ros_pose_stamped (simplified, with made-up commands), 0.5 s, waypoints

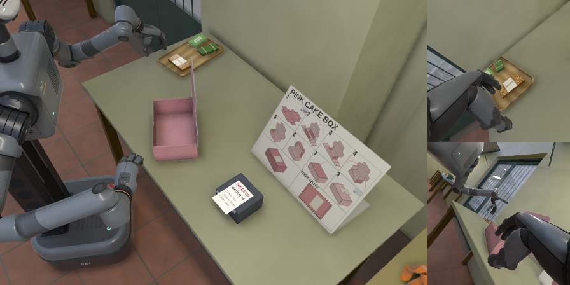R 362 -252 103, 14 60 -79, 18 77 62, 46, tips 17 16 124, 26 78 125, 6 78 124, -15 79 121. L 472 387 118, 0 0 -100, -87 -50 0, 70, tips 17 -3 124, 27 -90 125, 6 -90 125, -16 -90 121. Base. Camera 538 -982 1107, 9 63 -77, 99 -14 0
right_pose: {position: {x: 0.3620, y: -0.2522, z: 0.1031}, orientation: {x: 0.111, y: 0.939, z: 0.323, w: 0.038}}
right_gripper: {position: 0.0457}
right_thumb: {thumb_x: 0.0170, thumb_y: 0.0160, thumb_z: 0.1237}
right_index: {index_x: 0.0264, index_y: 0.0782, index_z: 0.1246}
right_middle: {middle_x: 0.0056, middle_y: 0.0783, middle_z: 0.1243}
right_ring: {ring_x: -0.0154, ring_y: 0.0785, ring_z: 0.1207}
left_pose: {position: {x: 0.4721, y: 0.3866, z: 0.1180}, orientation: {x: -0.865, y: 0.502, z: 0.000, w: 0.001}}
left_gripper: {position: 0.0701}
left_thumb: {thumb_x: 0.0165, thumb_y: -0.0034, thumb_z: 0.1237}
left_index: {index_x: 0.0275, index_y: -0.0899, index_z: 0.1249}
left_middle: {middle_x: 0.0056, middle_y: -0.0901, middle_z: 0.1247}
left_ring: {ring_x: -0.0165, ring_y: -0.0901, ring_z: 0.1212}
base: {forward: 0.0000, left: 0.0000, turn_left: 0.000}

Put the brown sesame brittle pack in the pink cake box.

right_pose: {position: {x: 0.3617, y: -0.2519, z: 0.1032}, orientation: {x: 0.111, y: 0.939, z: 0.323, w: 0.038}}
right_gripper: {position: 0.0458}
right_thumb: {thumb_x: 0.0163, thumb_y: 0.0160, thumb_z: 0.1238}
right_index: {index_x: 0.0268, index_y: 0.0782, index_z: 0.1246}
right_middle: {middle_x: 0.0056, middle_y: 0.0787, middle_z: 0.1244}
right_ring: {ring_x: -0.0157, ring_y: 0.0784, ring_z: 0.1207}
left_pose: {position: {x: 0.4719, y: 0.3871, z: 0.1180}, orientation: {x: -0.865, y: 0.502, z: 0.000, w: 0.001}}
left_gripper: {position: 0.0702}
left_thumb: {thumb_x: 0.0166, thumb_y: -0.0035, thumb_z: 0.1238}
left_index: {index_x: 0.0279, index_y: -0.0902, index_z: 0.1249}
left_middle: {middle_x: 0.0056, middle_y: -0.0908, middle_z: 0.1246}
left_ring: {ring_x: -0.0166, ring_y: -0.0897, ring_z: 0.1211}
base: {forward: 0.1097, left: 0.0027, turn_left: 0.053}
